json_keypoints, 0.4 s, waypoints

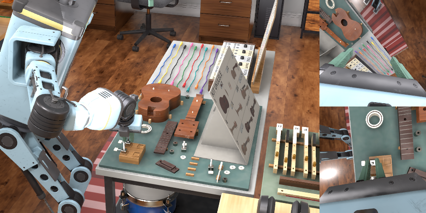R 336 -246 871, 4 42 -90, 100 -9 1, 15. L 366 282 1210, 0 0 -100, -42 91 0, 110. Base. Camera 494 -1782 1878, -3 87 -49, 100 4 1
{"right": {"points": [331.0, -297.2, 979.7, 318.6, -244.8, 871.0, 353.5, -247.9, 871.2]}, "left": {"points": [365.6, 281.8, 1330.3, 338.2, 340.6, 1210.2, 393.3, 222.9, 1210.4]}, "base": [0.0, 0.0, 0.000]}

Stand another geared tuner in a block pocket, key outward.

{"right": {"points": [353.1, -305.1, 1033.2, 351.9, -250.1, 924.6, 389.3, -264.2, 924.4]}, "left": {"points": [366.3, 281.9, 1330.5, 338.9, 340.7, 1210.4, 394.1, 222.9, 1210.6]}, "base": [-0.2, 0.3, 0.000]}
